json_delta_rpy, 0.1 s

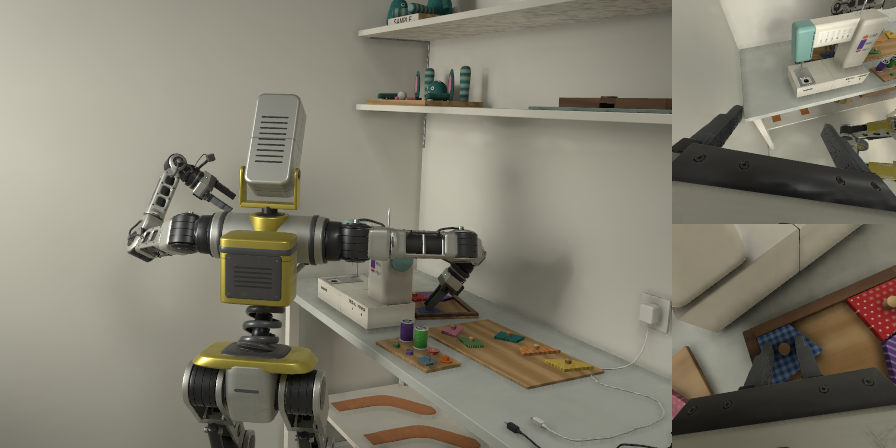R 432 -419 33, -6 61 -79, 99 11 0, 30. L 489 238 317, 28 -77 -57, -96 -18 -23, 110. Base. Camera -1688 -405 646, 98 13 -17, 14 -99 3

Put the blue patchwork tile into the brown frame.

{"right": {"position": {"x": 0.0, "y": 0.0, "z": 1.5}}}
